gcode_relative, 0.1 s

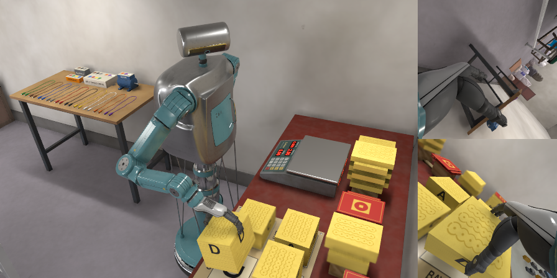R 358 -484 990, 26 1 -97, 97 2 26, 96, tips 15 -25 116, 21 116 118, 4 116 119. L -379 236 740, -92 2 39, 39 1 92, 96, tips 15 12 123, 21 -106 124, 4 -106 125. Base. Camera 778 -1247 1933, -43 72 -54, 88 47 -7

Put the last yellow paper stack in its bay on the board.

T1 G91 G1 X1.0 Y-2.6 Z-14.7 A-0.1 B0.0 C-0.7 S96.0
